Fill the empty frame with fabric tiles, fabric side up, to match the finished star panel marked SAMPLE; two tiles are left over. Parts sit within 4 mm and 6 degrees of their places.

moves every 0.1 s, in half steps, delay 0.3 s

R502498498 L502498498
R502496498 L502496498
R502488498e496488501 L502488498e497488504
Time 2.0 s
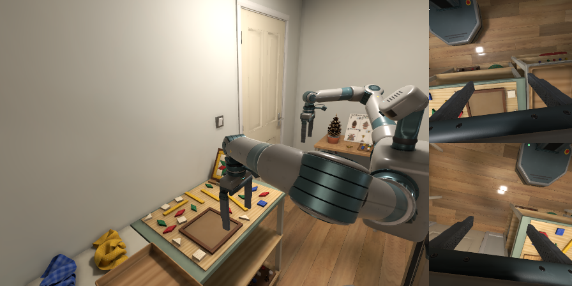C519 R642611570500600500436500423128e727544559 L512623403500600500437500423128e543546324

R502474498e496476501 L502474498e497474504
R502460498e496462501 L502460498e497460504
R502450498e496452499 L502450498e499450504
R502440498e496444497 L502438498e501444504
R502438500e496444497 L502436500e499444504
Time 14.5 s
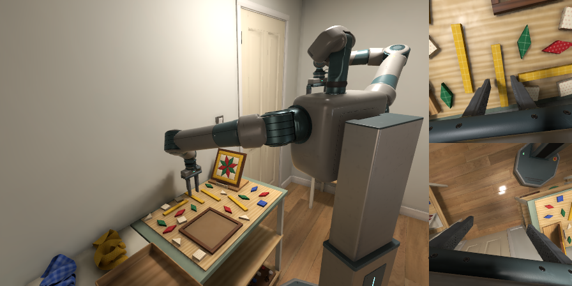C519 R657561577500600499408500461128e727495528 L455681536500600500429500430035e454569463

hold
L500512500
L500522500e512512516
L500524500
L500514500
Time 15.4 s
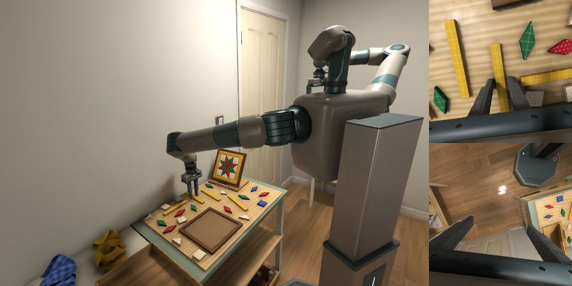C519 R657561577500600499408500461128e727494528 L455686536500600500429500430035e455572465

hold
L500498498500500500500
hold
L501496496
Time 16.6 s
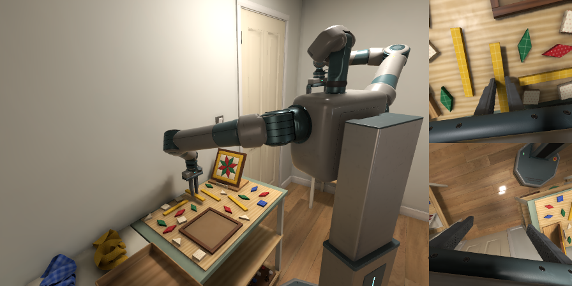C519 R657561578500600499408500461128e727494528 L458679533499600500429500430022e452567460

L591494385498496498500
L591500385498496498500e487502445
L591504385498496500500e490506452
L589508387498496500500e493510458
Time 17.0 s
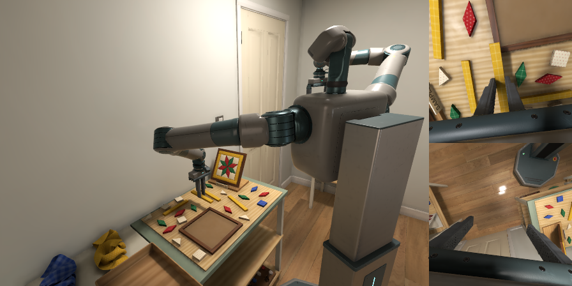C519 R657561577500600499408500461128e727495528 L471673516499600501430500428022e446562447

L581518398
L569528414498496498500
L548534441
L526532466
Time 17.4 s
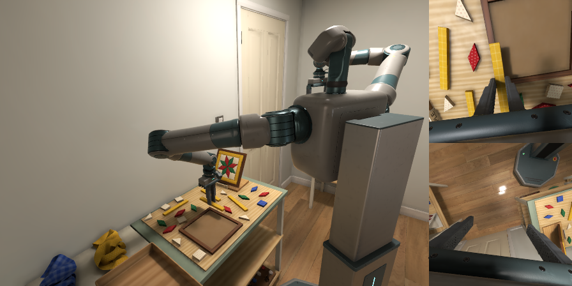C519 R657561577500600499408500461128e727494529 L486674497499600500432500427022e444562438

L510520485
L505510495
hold
hold
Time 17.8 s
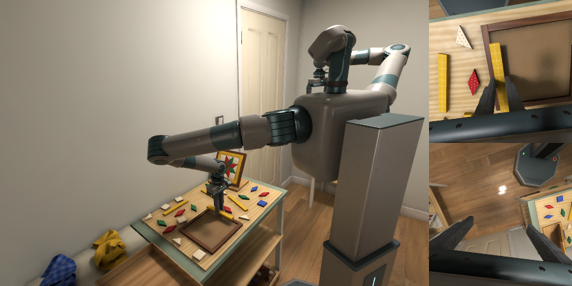C519 R657561577500600499408500461128e727494529 L495679485500600499433500426022e445567434

L500498498
hold
L500500498502500500500
L500504500
L500512500
L500522500
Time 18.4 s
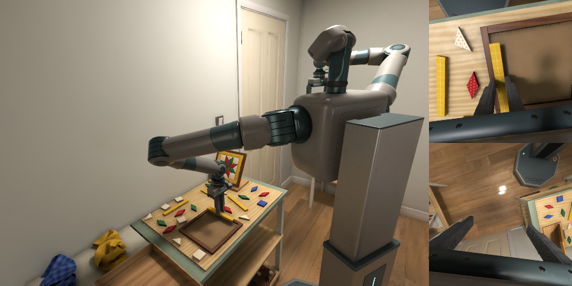C519 R657561577500600499408500461128e727494529 L496681485500600499433500426022e445568434

L500524500
L500516498
L500508500502500500510
L502502500502500500508
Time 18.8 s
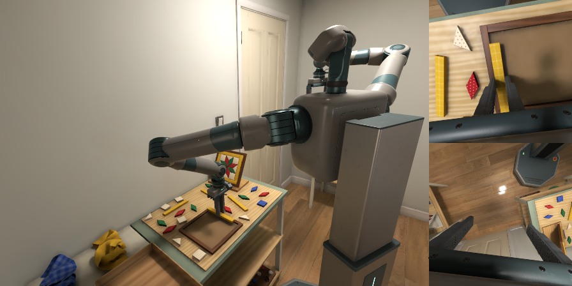C519 R657561577500600499408500461128e727494529 L496683485500600500433500425022e445569435

hold
hold
L500490498
L500478498
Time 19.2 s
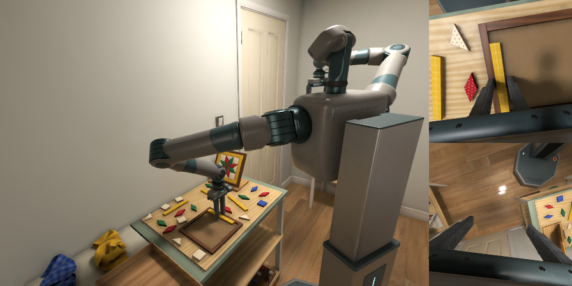C519 R657561577500600499408500461128e727494529 L496685485500600500433500426031e445571435

L496462512500502500504e497476508
L490448537
L481446568500504500500
L474456597500506500500
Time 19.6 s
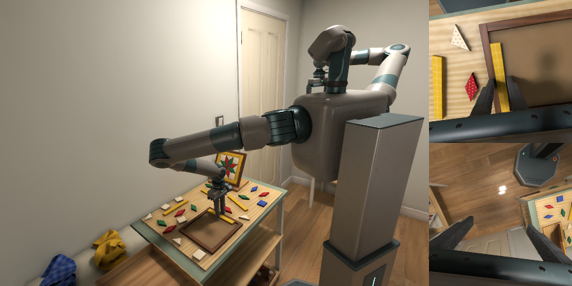C519 R657561577500600499408500461128e727494529 L496683485500600501433500426030e445569435

L471472615500508500500e516480579
L468484622498508500500
L467492626500508500500
L467496626500506500500
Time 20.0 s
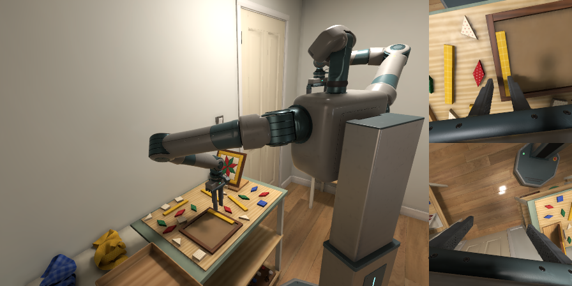C519 R657561577500600499408500461128e727494529 L493675497500600501431500427034e446564443

L468502624502506502500
L468510622502508502500e542512592
L472520611e545516588
L476532595502506500500
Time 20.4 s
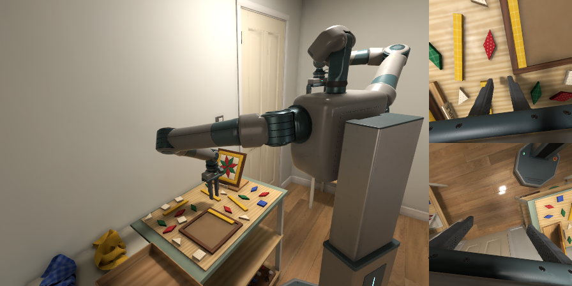C519 R657561577500600499408500461128e727494529 L488674516500600500428500430034e449564454

L483538566
L488536537
L494526515
hold
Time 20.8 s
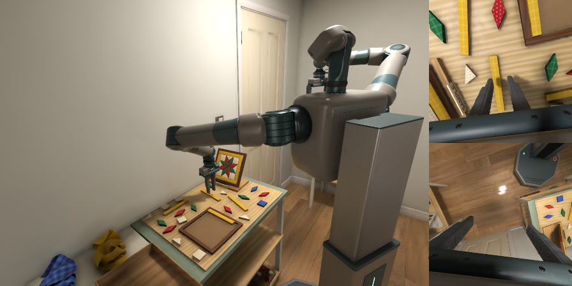C519 R657561577500600499408500461128e727494528 L482678538500600499425500433034e457568470

hold
hold
hold
hold
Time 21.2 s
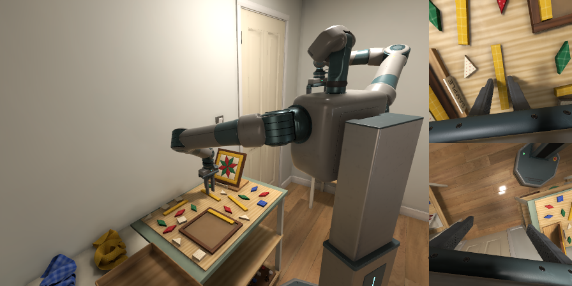C519 R657561577500600499408500461128e727494528 L481683541500600500425500434034e459570472

hold
L498498498
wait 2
L498510498500502500500
L496522499
L496524499
L498516498500500500500
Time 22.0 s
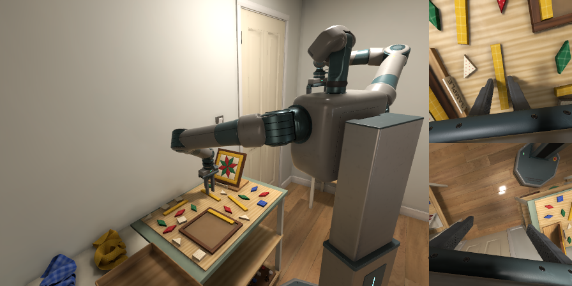C519 R657561577500600499408500461128e727494528 L481683541500600500425500434034e459570472

hold
hold
hold
L500498498500500500466
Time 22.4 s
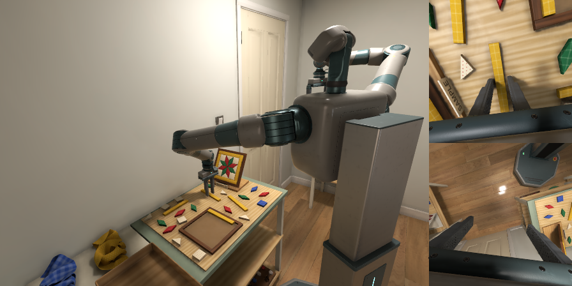C519 R657561577500600499408500461128e727494528 L481686542500600500425500434034e460572473

hold
hold
hold
L500496498
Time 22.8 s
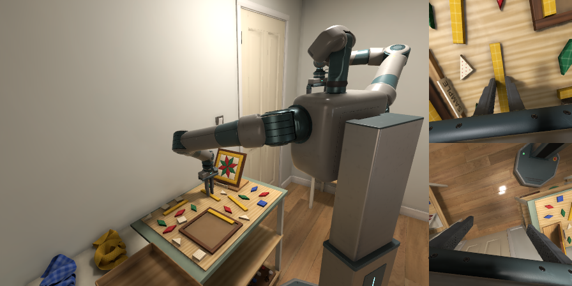C519 R657561577500600499408500461128e727494528 L481686541500600500425500434022e460573473

L500484498
L501468494
L498446475
L494432446500498500500e463452454
L490434413500496500500e453450430
L488448387e450456411
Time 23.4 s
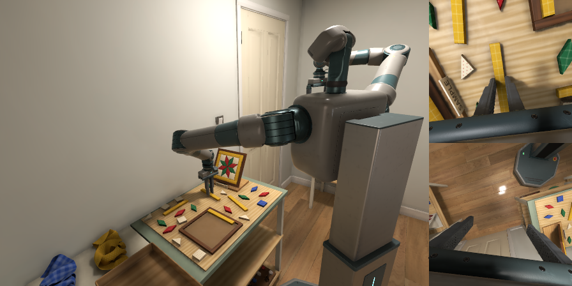C519 R657561577500600499408500461128e727494528 L481684542500600500425500434022e459571472

L486466370498496498500
L485480364498494498500
L486490362
L486496362498494500500
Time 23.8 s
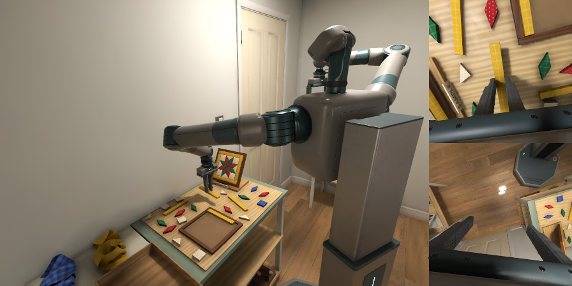C519 R657561577500600499408500461128e727494528 L479674530499600501426500433022e452563461

L486498362e476488387
L486498362498494500500e480484383
L488498362
L488498362500494500500
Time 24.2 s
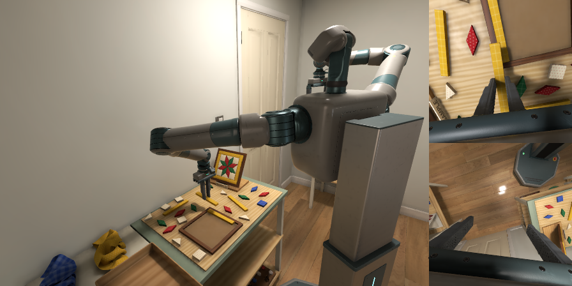C519 R657561577500600499408500461128e727494528 L477672507500600500428500431022e445561441

L488500362
L488502362500494500500
L487508364
L487516368498494500500
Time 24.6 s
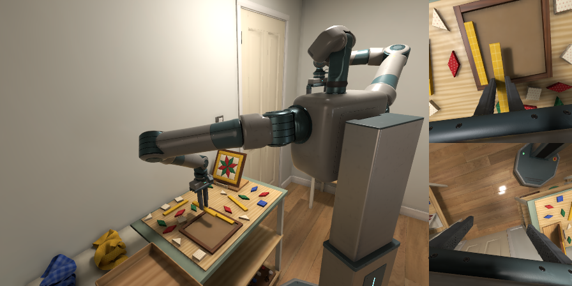C519 R657561577500600499408500461128e727495529 L474672484500600500430500429022e442558419

L488528385
L491536405
L494538438
L498532465500498500500
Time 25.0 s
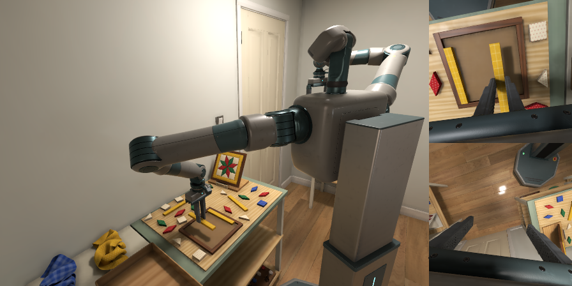C519 R657561577500600499408500461128e727494529 L472673460500600500432500427022e444557397

L500520486
hold
hold
hold
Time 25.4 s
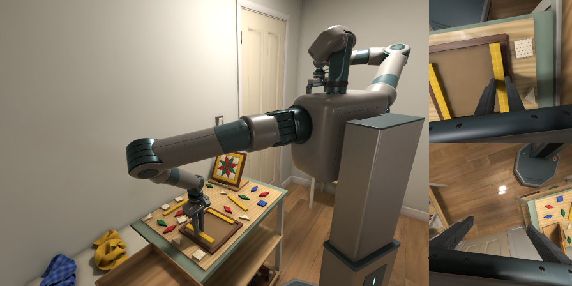C519 R657561577500600499408500461128e727494529 L470679448500600500433500426022e446556389

hold
hold
L502498500
hold
